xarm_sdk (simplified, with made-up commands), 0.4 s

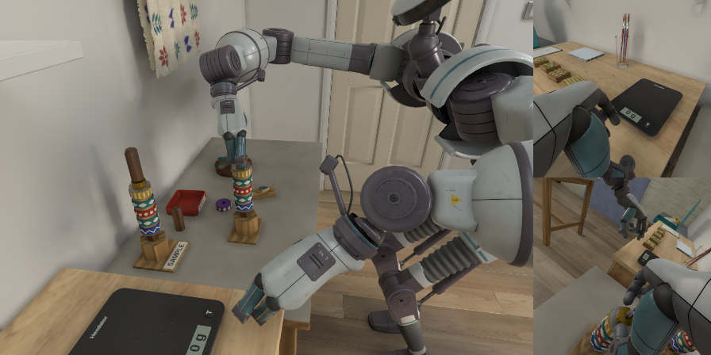R 624 178 221, -9 -1 -100, -8 100 0, 21, tips 25 29 134, 26 87 136, 9 54 93. L 545 556 183, 37 -33 -87, -66 -75 1, 36, tips 23 -19 141, 23 -97 143, 8 -54 93. Camera 516 908 605, 5 -86 -50, -100 -5 -2
right.set_servo_cartesian([623.6, 177.9, 221.4, -179.9, -5.2, -175.4])
right.set_gripper_position(148)
right.move_thumb(24.5, 29.4, 133.6)
right.move_index(25.7, 87.0, 135.6)
right.move_middle(8.7, 54.0, 92.7)
left.set_servo_cartesian([544.5, 556.4, 183.4, 179.5, -29.8, -41.0])
left.set_gripper_position(258)
left.move_thumb(23.1, -19.2, 141.5)
left.move_index(23.0, -97.2, 143.0)
left.move_middle(8.2, -54.3, 92.7)

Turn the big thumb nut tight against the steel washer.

right.set_servo_cartesian([625.5, 177.1, 221.4, -179.8, -5.2, -175.4])
right.move_thumb(24.7, 29.0, 133.5)
right.move_middle(8.8, 54.1, 92.8)
left.set_servo_cartesian([544.5, 556.5, 183.4, 179.5, -29.8, -41.0])
left.move_thumb(23.2, -19.1, 141.5)
left.move_index(23.0, -97.9, 143.8)
left.move_middle(8.3, -54.8, 92.9)
